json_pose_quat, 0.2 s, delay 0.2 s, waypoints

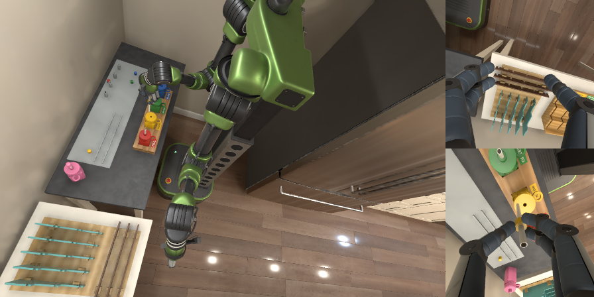R 371 -3 1086, -6 2 -100, -94 34 6, 8, tips 0 -14 146, 12 11 146, -12 11 147. L 117 632 1151, 0 0 -100, -22 97 0, 70, tips 0 44 146, 12 -43 147, -12 -43 147. Base. Camera 213 655 2012, -24 -46 -85, -94 -13 33
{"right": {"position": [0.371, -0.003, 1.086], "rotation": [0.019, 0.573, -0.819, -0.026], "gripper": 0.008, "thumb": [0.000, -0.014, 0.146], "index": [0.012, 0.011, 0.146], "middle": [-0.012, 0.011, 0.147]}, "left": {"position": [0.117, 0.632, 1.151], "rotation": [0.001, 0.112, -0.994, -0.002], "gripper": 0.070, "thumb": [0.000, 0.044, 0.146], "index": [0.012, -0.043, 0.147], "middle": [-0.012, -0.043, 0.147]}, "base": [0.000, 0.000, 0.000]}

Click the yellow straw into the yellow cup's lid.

{"right": {"position": [0.356, 0.010, 1.074], "rotation": [0.024, 0.576, -0.816, -0.033], "gripper": 0.000, "thumb": [0.000, -0.005, 0.142], "index": [0.012, 0.004, 0.144], "middle": [-0.012, 0.002, 0.143]}, "left": {"position": [0.117, 0.631, 1.151]}}
